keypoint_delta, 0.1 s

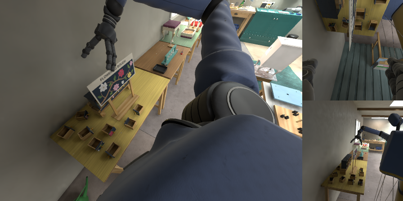R -278 291 477, -41 68 -61, 87 9 -49, 152, tips 0 -92 177, 15 90 178, -15 90 178. Base. Camera 865, 0 80 60, 100 0 0

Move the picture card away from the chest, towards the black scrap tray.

R495501503506514508507510510m500500500 B500500500
